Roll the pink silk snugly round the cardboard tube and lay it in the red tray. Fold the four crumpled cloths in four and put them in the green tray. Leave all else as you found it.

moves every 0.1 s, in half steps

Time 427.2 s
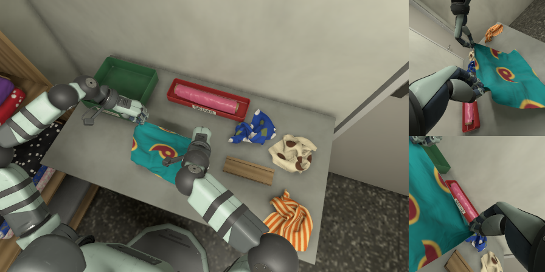C566 R495685329502599517513483598000t511537605i515544606m503542606r490539602e532628244 L443685348509600499401509509000t513463603i518451605m503453604r489456602e366642302

R513522528 L511524530
R511524530 L511522528
R511524530 L513524530
R513522530 L513524530
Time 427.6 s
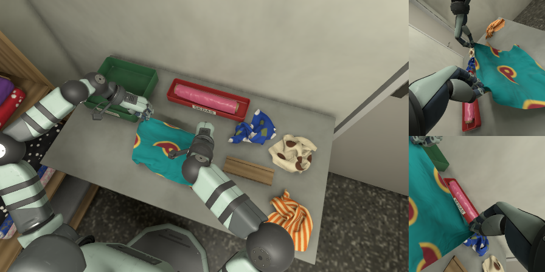C566 R498690337502599517513483598000t511537605i515544606m503542606r490539602e532631249 L446691355509600499401509509000t513463603i518451605m503453604r489456602e371644306

R513524530 L511522530
R511524530 L511522530
R513524528 L511524528
R513522528 L513524528
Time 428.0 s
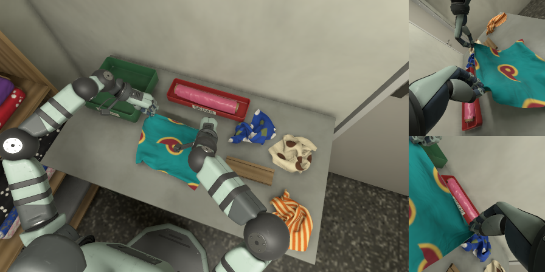C566 R500696344502599517513483598000t511537605i515544606m503542606r490539602e531634254 L448696362509600499401509509000t513463603i518451605m503453604r489456602e377647310

R513522530 L513522530
R511524530 L511522530
R511524530 L511524530
R511522530 L511524530
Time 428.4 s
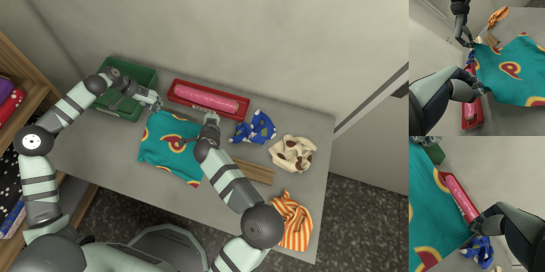C566 R503701351502599517513483598000t511537605i515544606m503542606r490539602e530638259 L451702370509600499401509509000t513463603i518451605m503453604r489456602e384651314

R513524530 L513524530
R513522530 L513522530
R513522528 L511522530
R511524528 L511522528
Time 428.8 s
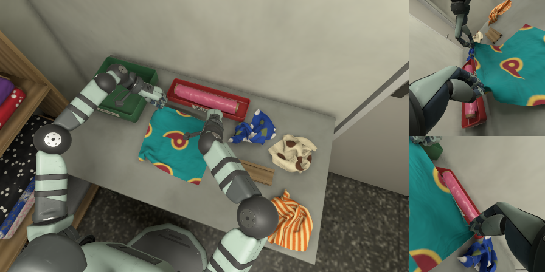C566 R506707358502599517513483598000t511537605i515544606m503542606r490539602e529643264 L454707377509600499401509509000t513463603i518451605m503453604r489456602e393656317

R510522527 L510522525
R511518523 L509518521
R508512517 L506514516e545536509
R504508509 L506508510
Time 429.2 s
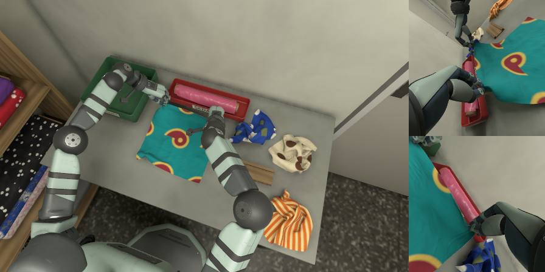C566 R507711364502599517513483598000t511537605i515544606m503542606r490539602e528647268 L456711383509600499401509509000t513463603i518451605m503453604r489456602e401663319

R501504502 L504504501
hold
L497498495
hold
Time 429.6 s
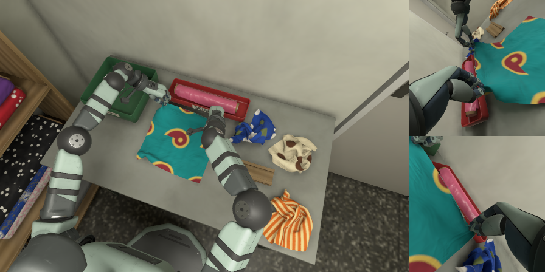C566 R508711364502599517513483598000t511537605i515544606m503542606r490539602e527647269 L456711383509600500401509509000t513463603i518451605m503453604r489456602e403664320

R500498498
hold
hold
L498498493
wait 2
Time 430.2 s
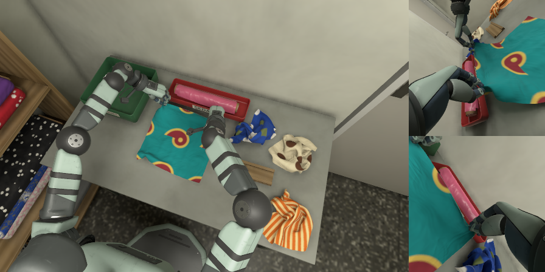C566 R508711364502598517513483598000t511537605i515544606m503542606r490539602e527647269 L456711383509600500401509509000t513463603i518451605m503453604r489456602e403664319

hold
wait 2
R497498487502498499500 L497498487500498500500
R494496476504496499500 L494498476500498502500
R490492466506496500500 L489494464500496502500
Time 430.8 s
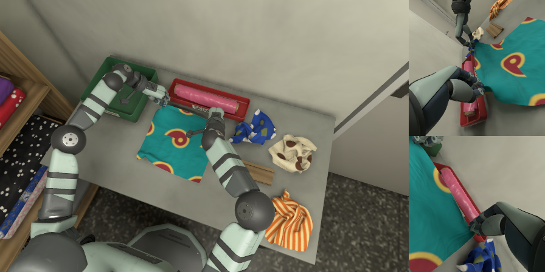C566 R507711362502598519512481597000t511537605i515544606m503542606r490539602e529646267 L455711381508600499401508508000t513463603i518451605m503453604r489456602e399662319

R488492458506496500500 L486492457499494504500
R487492453506496500500 L483492454501494504500
R487496453506496500500 L485494455501496502500
R487498455506496500500 L484496457500498502500
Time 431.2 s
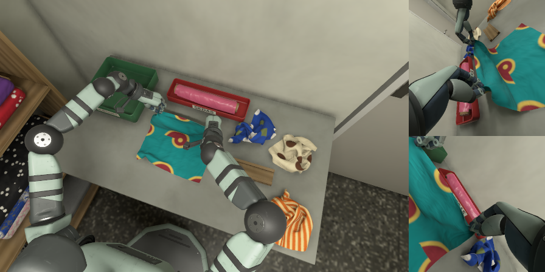C566 R504710353502597524509476597000t511537605i515544606m503542606r490539602e534643261 L452710372506600500400506504000t513463603i518451605m503453604r489456602e386655316

R486500457e517498484 L486498457500498502500
R486502457 L486500457
R486502457 L485504455
R484502457 L485504455
